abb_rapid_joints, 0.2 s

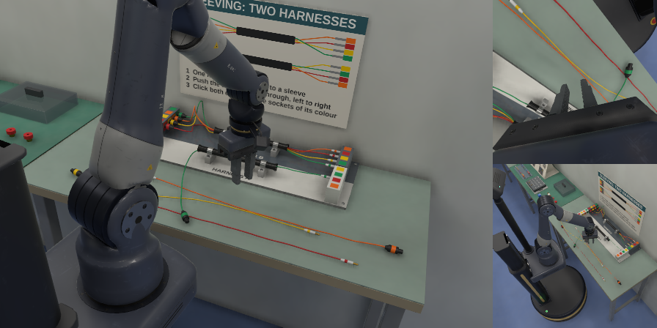R joints 12 23 109 0 48 -77, 399 -71 88, 1 0 -100, -90 43 -1, 25. Torso joints 456. Base. Camera -381 -430 691, 76 34 -55, 44 -89 6
MoveAbsJ [11.9,22.9,109.0,0.2,47.7,-76.8], vmax, fine, tool0;
g_MoveTo 25.0;
Set_torso [456.2];
Set_base [0.0,0.0,0.0];

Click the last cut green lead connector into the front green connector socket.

MoveAbsJ [6.6,17.8,118.0,0.7,43.8,-63.5], vmax, fine, tool0;
Set_base [0.0,-0.2,0.0];
